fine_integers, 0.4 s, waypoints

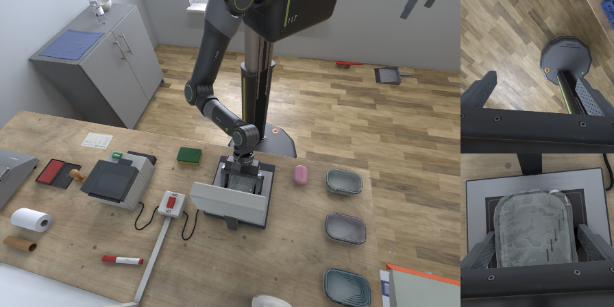R 413 -443 55, 37 -36 -86, -71 -71 0, 110. L 310 319 389, 0 0 -100, 0 -100 0, 110. Camera 663 -584 771, -47 23 -85, 52 85 -6
41348,-44341,5511,26278,-10876,7332,10977,31039,31938,38906,31414,-41,-13,11000

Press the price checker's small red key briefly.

40860,-43894,6739,26279,-10874,7327,6977,31046,31951,38902,31408,-38,-20,11000
